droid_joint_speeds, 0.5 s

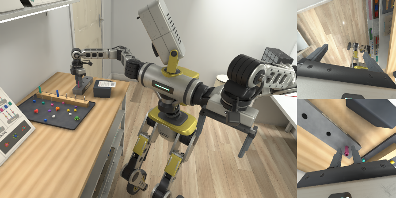R joints 97 131 -96 95 -95 90 -28, 90 -646 68, 0 0 -100, 15 99 0, 30. L joints -15 133 35 87 131 -103 21, 384 348 374, 0 0 -100, 0 -100 0, 110. Torso joints 350. Base. Camera 859 404 742, -72 -46 -52, -58 81 10

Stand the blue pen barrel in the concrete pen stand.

[-0.06, -0.05, 0.24, -0.01, 0.06, 0.20, 0.03, 0.73, 0.00, 0.01, 0.00, -0.01, 0.00, -0.01, 0.00, 0.00, -0.003, 0.000, 0.000, 0.000]
